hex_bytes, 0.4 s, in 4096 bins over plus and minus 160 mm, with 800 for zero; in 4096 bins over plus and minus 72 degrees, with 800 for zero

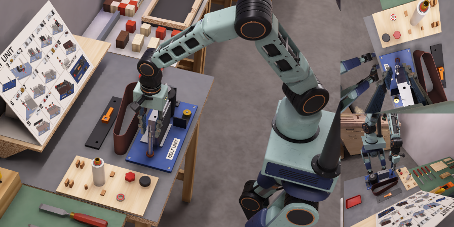R -22 1263 1189, 0 100 0, -96 0 29, 35. Base. Camera 1400, 2 71 71, 100 -3 0

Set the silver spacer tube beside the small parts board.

8007FE957800800800BF0800800800
